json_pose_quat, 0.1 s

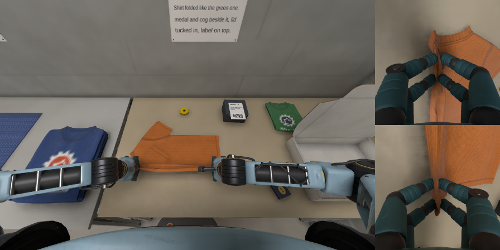R 337 -128 58, 36 0 -93, 93 0 36, 0, tips 19 -9 129, 19 7 128, -19 10 129, -19 -7 128. L 337 230 58, 36 0 -93, 93 0 36, 1, tips 19 11 129, 19 -7 128, -19 -8 129, -19 9 129. Base. Head 0 54. Camera 125 1 670, 58 0 -81, 0 -100 0
{"right": {"position": [0.337, -0.128, 0.058], "rotation": [0.131, 0.695, 0.695, 0.130], "gripper": 0.000, "thumb": [0.019, -0.009, 0.129], "index": [0.019, 0.007, 0.128], "middle": [-0.019, 0.010, 0.129], "ring": [-0.019, -0.007, 0.128]}, "left": {"position": [0.337, 0.230, 0.058], "rotation": [0.129, 0.695, 0.696, 0.129], "gripper": 0.001, "thumb": [0.019, 0.011, 0.129], "index": [0.019, -0.007, 0.128], "middle": [-0.019, -0.008, 0.129], "ring": [-0.019, 0.009, 0.129]}, "base": [0.000, 0.000, 0.000], "head": [0.000, 0.949]}

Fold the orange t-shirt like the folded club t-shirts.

{"right": {"position": [0.321, -0.128, 0.046], "rotation": [0.130, 0.695, 0.695, 0.129], "thumb": [0.019, 0.009, 0.119], "index": [0.019, -0.021, 0.110], "middle": [-0.019, -0.021, 0.109], "ring": [-0.019, 0.021, 0.109]}, "left": {"position": [0.321, 0.229, 0.046], "rotation": [0.128, 0.695, 0.696, 0.128], "gripper": 0.000, "thumb": [0.019, -0.009, 0.118], "index": [0.019, 0.020, 0.110], "middle": [-0.019, 0.021, 0.109], "ring": [-0.019, -0.021, 0.109]}}
